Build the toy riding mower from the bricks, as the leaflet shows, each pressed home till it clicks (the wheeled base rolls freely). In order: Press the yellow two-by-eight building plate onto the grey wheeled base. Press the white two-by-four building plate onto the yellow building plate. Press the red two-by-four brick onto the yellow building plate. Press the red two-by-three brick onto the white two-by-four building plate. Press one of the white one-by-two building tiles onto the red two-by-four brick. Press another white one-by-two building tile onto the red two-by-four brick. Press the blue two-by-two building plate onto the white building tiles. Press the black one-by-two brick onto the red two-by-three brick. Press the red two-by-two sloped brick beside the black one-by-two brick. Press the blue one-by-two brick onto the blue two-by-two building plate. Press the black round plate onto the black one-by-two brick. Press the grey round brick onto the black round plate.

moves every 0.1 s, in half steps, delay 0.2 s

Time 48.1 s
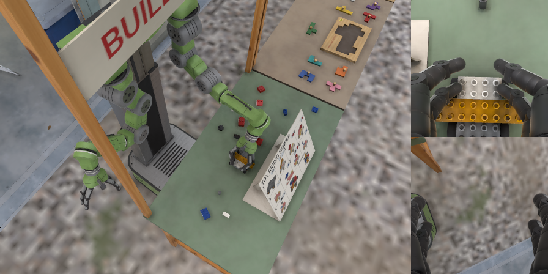C561 R391811350499594465426476437126t518426647i518574647m482574647r482426647e422801423 L541831394469583453418501557033t518524646i518475646m482469648r482532648e506777477

L498542504
L498546504
L496548505
hold
hold
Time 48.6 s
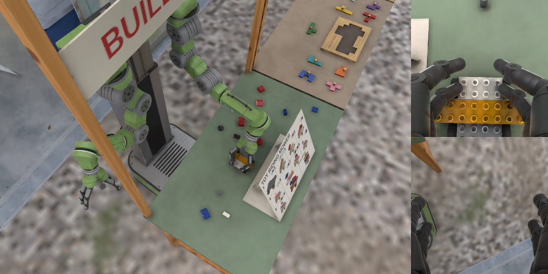C561 R390811350499594465426476437126t518426647i518574647m482574647r482426647e422801423 L542831394469583453418501557033t518524646i518475646m482470647r482534647e507777476

L496544505
L496526505
L493510505
L494506502
hold
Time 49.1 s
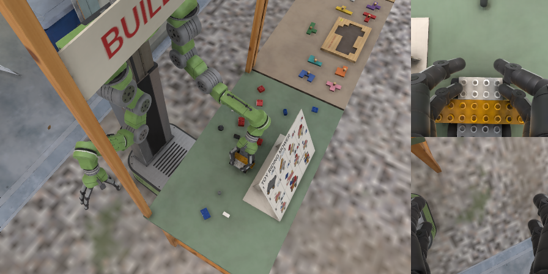C561 R391811350499594465426476437126t518426647i518574647m482574647r482426647e422801423 L542831394469583454418500557033t518524646i518475646m482470647r482533647e507777476

hold
hold
hold
L498504504t500505501i500495501m500538484r500461484
L498502504t500511500i500490500m500532486r500466486
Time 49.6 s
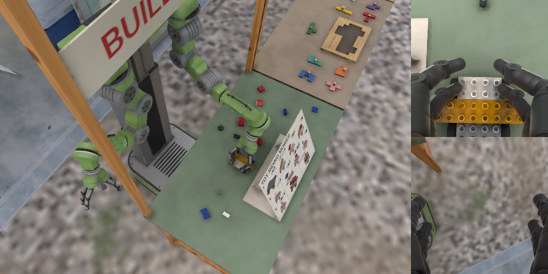C561 R391811350499594465426476437126t518426647i518574647m482574647r482426647e422801423 L541831394469583454418500557033t518524646i518475646m482469648r482532648e506778477

Lt500514500i500487500m500528488r500470488
L497500502i500490500m500526489r500472489
Lm500525490r500473489
Lm500524491r500475490
Lm500523491r500477491
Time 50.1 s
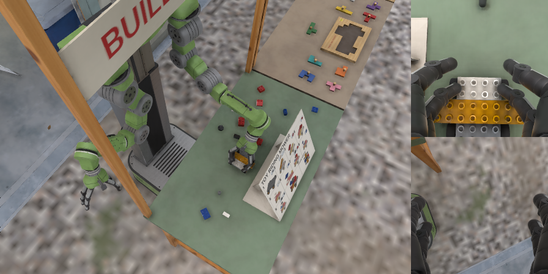C561 R391811350499594465427475437126t518426647i518574647m482574647r482426647e422801423 L541831395468583454418500557058t518538646i518464647m482468647r482532647e506778477

Lm500522492r500478492
L498496501m500521493r500479493
L500492503m500520494r500480493
L500484503m500519494r500482494
L500480503m500518495r500483495
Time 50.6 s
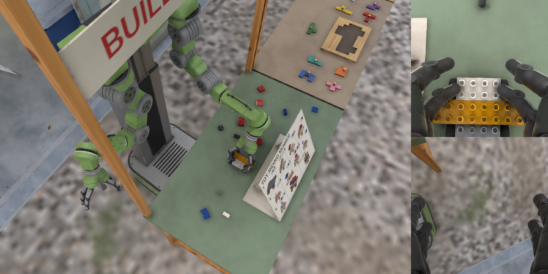C561 R391811350499594465427476437126t518426647i518574647m482574647r482426647e422801423 L541831395468583454418500557061t518539646i518462647m482467645r482532646e506777477

L498484501m500517495r500484495
Lm500515496r500485496
Lm500514497r500487497
Lm500513497r500488497
Lm500512498r500489498
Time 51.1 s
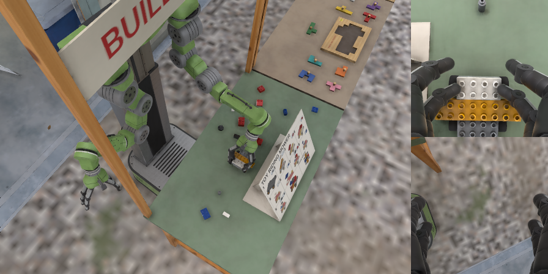C561 R391811350499594465427476437126t518426647i518574647m482574647r482426647e422801423 L541828395468583454418500557062t518539646i518462647m482468645r482532645e506776477

Lm500510498r500491498
Lm500509499r500492499
L500500503t500501500i500499500m500506499r500494499
L500506503t500504500i500496500m500501500r500499500
L500514503m500499500r500501500
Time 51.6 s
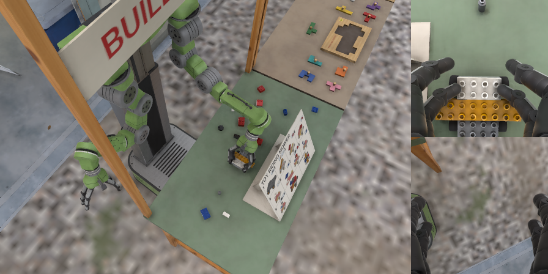C561 R391811350499594465427476437126t518426647i518574647m482574647r482426647e422801423 L541828395468583454418500557062t518539646i518462647m482468646r482532645e506776477

L500514500m500497500r500503500
L498512501i500498500m500495501r500505501
Lm500491501r500509501
Lm500492501r500508501
Lm500494500r500506500
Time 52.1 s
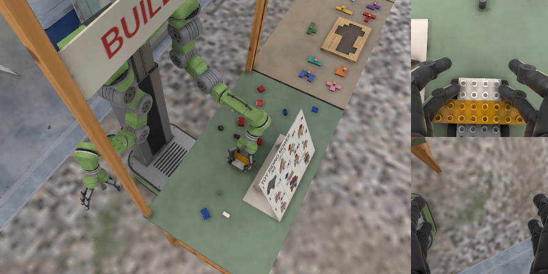C561 R391811350499594465427476437126t518426647i518574647m482574647r482426647e422801423 L541831395468583454418500557069t518543646i518458647m482466646r482534646e506777477

hold
hold
L501494502m500499500
L501490502
L498484501
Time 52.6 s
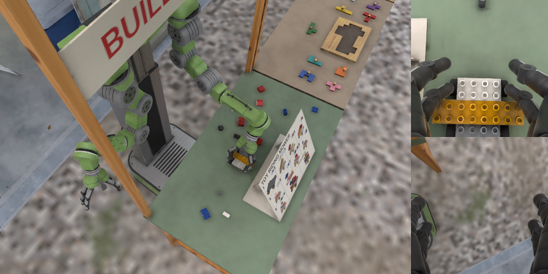C561 R391811350499594465427476437126t518426647i518574647m482574647r482426647e422801423 L541831395468583454418500557070t518543646i518457647m482458647r482543646e506777477

L498484501
L498488501
hold
hold
hold
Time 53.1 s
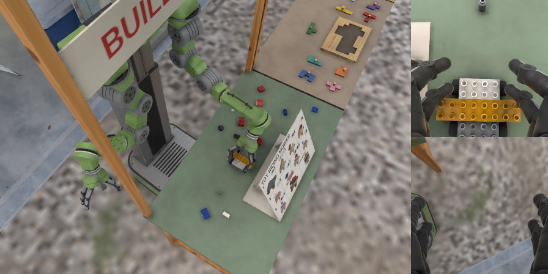C561 R391811350499594465427476437126t518426647i518574647m482574647r482426647e422801423 L541828394468583454418500557070t518543646i518457647m482457647r482543646e506776477

L503490508500496500500t500494500i500505500m500506500r500494500
L507482513500490500500t500489500i500511500m500511500r500489500
L511482519500478500500t500488500i500512500m500512500r500488500
L516486526498466501500t500488500i500512500m500512500r500488500
L523488533497456500500t500498500i500503500m500503500r500497500
L527492537497450500500t500493499i500510498m500510498r500490498
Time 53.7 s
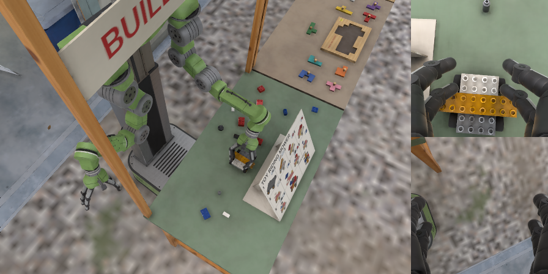C561 R391811349499594465427476437126t518426647i518574647m482574647r482426647e422801423 L543825396472583452413500550052t518533647i518466647m482466647r482534647e504776480

L528496539498446501500t500497500i500504500m500504500r500496500
L526500540498446501500t500496499i500506499m500506499r500495499
Re500498500 L526500540497446500500t500491498i500512497m500512497r500489497e458516537
L526502540497446500500t500500501i500500501m500499500r500501500
L528504539499444498500t500502501i500497501r500503501
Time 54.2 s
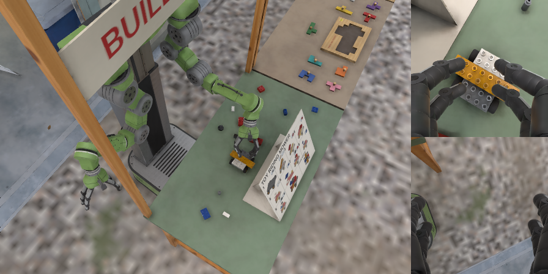C561 R391811350499594465427476437126t518426647i518574647m482574647r482426647e422801423 L550824406496582443400499506034t518525646i518475646m482476646r482525646e494778490

L526506540499446498500r500506502
L526508540498446497500m500497501
L528510542498444497500
L526512540499446498500
L526512540499446498500
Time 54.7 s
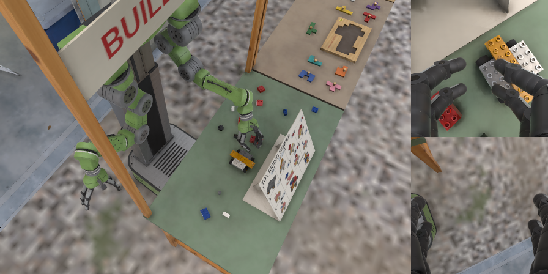C561 R391811350499594465427476437126t518426647i518574647m482574647r482426647e422801423 L559825416525581447410500456033t518525646i518476646m482475646r482525646e484781499

L526514540500446497500
L525520539500446497500
L522522534500452497500
L517522530500462497500
L511522519499476498500
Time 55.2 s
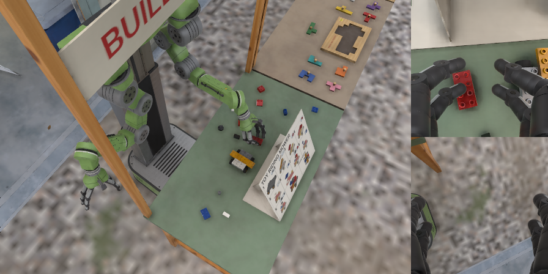C561 R391811350499594465427476437126t518426647i518574647m482574647r482426647e422801423 L567829427549580465442500418034t518525646i518475646m482475646r482525646e480781502

L507520513500488500500
L503512508
L500504503
hold
hold
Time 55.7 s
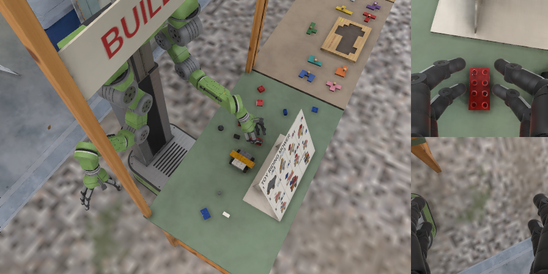C561 R391811350499594465427476437126t518426647i518574647m482574647r482426647e422801423 L570834432556579475460500409034t518525646i518475646m482475646r482525646e480782502

L500508500500498500500t500497500i500503500m500503500r500498500
L502516499t500495500i500505500m500505500r500496500
L502512499
Lt500495500i500505500m500505500r500496500
L500500503t500495500i500505500m500505500r500496500
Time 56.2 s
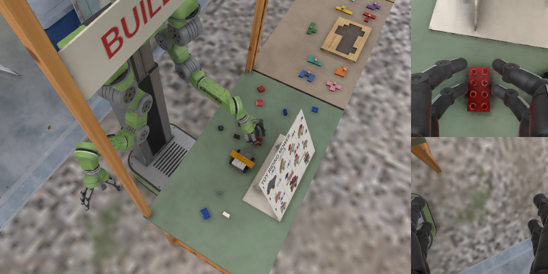C561 R391811350499594465427476437126t518426647i518574647m482574647r482426647e422801423 L570836432556579476460500408027t518521646i518478647m482478646r482523646e480783502

Lt500495500i500505500m500505500r500496500
Lt500495500i500505500m500505500r500496500
Lt500495500i500505500m500505500r500496500
Lt500495500i500505500m500505500r500496500
Lt500495500i500505500m500501500r500501500
